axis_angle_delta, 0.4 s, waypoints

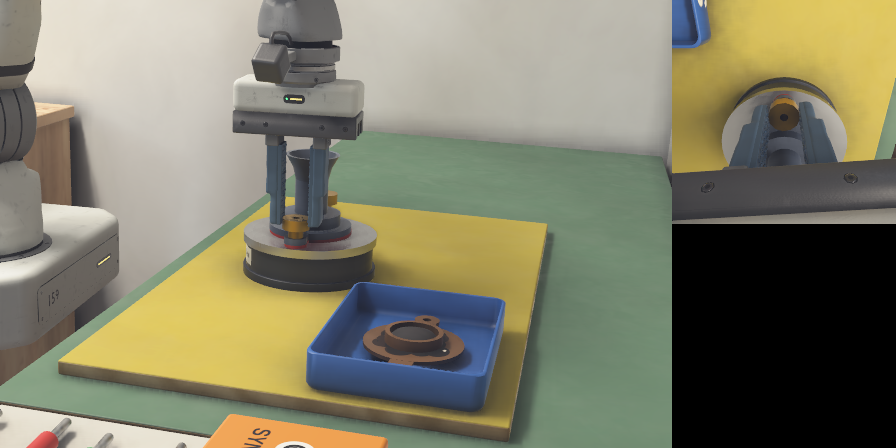R 510 -243 86, 1 -1 -100, -100 -2 -1, 24. Camera 694 -1129 325, -16 95 -27, 98 18 4

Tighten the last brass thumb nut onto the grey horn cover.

position: 0.0 0.0 0.0; rotation: 0.00 0.00 -1.00 23.4; gripper: 0.0
